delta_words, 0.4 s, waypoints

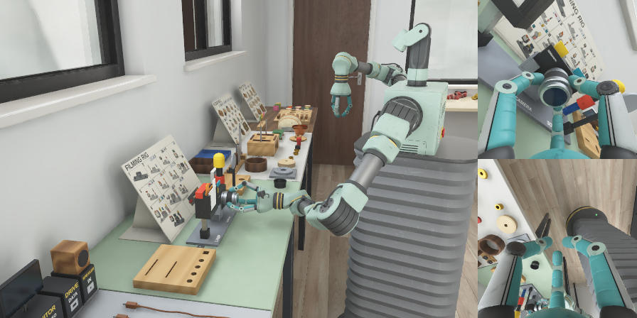R 467 391 1918, 0 100 0, 49 0 -87, 19, tips 0 -18 146, 15 9 147, -15 9 146. L -35 575 1364, -98 -1 20, 3 -99 11, 42, tips 0 27 146, 29 -16 146, -25 -13 146. Base. Camera 670, -1 30 95, 100 2 0

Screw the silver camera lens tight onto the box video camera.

R right 0 open 1t500500500i500500500m499500500 L down 2 tipnear 48 tipleft 11 close 14t500476488i469517483m531517480 B500500500
